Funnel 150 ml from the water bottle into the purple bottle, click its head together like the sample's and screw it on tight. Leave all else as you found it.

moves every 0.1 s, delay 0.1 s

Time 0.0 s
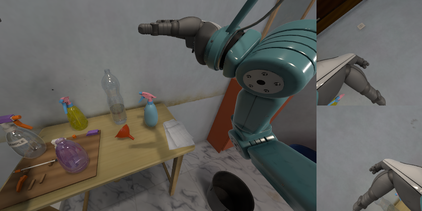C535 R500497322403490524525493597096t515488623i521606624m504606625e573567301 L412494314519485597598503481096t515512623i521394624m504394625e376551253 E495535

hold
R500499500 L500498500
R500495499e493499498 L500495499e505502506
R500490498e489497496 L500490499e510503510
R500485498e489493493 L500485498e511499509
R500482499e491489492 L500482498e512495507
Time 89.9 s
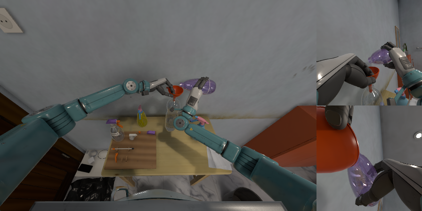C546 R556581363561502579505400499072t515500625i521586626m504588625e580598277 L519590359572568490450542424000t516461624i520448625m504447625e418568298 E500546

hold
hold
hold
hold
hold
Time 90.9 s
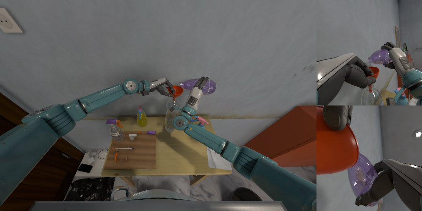C546 R556581363561503579506400499072t515500625i521586626m504588625e580598277 L519590359572568490450542424000t516461624i520448625m504447625e418568298 E500546

hold
hold
hold
hold
hold
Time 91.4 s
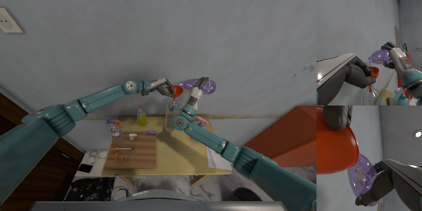C546 R556581363561503579506400499072t515500625i521586626m504588625e580598277 L519590359572568490450542424000t516461624i520448625m504447625e418568298 E500546

hold
hold
hold
hold
hold
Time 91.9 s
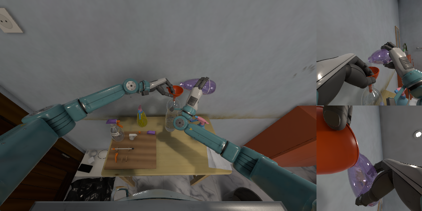C546 R556581363561503579506400499072t515500625i521586626m504588625e580598277 L519590359572568490450542424000t516461624i520448625m504447625e418568298 E500546

hold
hold
hold
hold
hold
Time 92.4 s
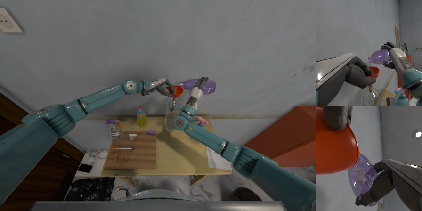C546 R556581363561503579506400499072t515500625i521586626m504588625e580598277 L519590359572568490450542424000t516461624i520448625m504447625e418568298 E500546

hold
hold
hold
hold
R502501498500500505500
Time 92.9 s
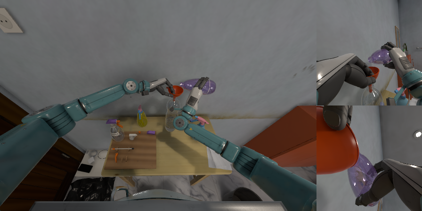C546 R556581363561503579506400499072t515500625i521586626m504588625e580598277 L519590359572568490450542424000t516461624i520448625m504447625e418568298 E500546

R505502496500500511500
R507502496501500515500
R508502497502501517500
R509502498502501517500
R510502498502500517500e499501499
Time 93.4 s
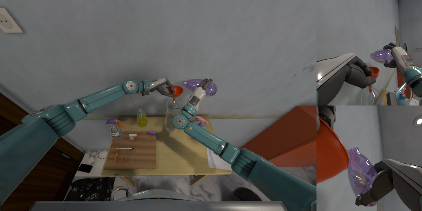C546 R559582362559514579526403497072t515500625i521586626m504588625e578600275 L519590359572568490450542424000t516461624i520448625m504447625e418568298 E500546

R512501498502499517500
R511502497501499517500
R503504492499496515500
R493507487497492513500
R484508483496489511500
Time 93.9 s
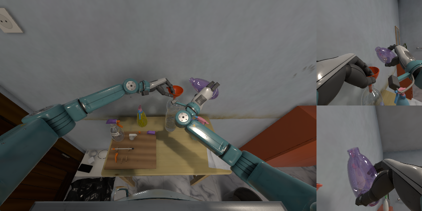C546 R563585360551530581553416497072t515500625i521586626m504588625e579602273 L519590359572568490450542424000t516461624i520448625m504447625e418568298 E500546

R478510481495487509500
R475511480494486508500
R475511480494486507500
R475511480495486507500e506505486
R475511481495486508500e507504487
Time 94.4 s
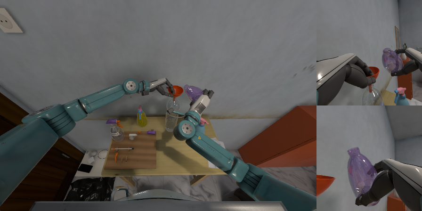C546 R551590351525544586565427519072t515500625i521586626m504588626e581606264 L519590359572568490450542424000t516461624i520448625m504447625e418568298 E500546

R476511481494486508500e506504487
R476511481494486508500e505504486
R475512481494486508500e505503487
R475512482494486508500
R475515483494486508500
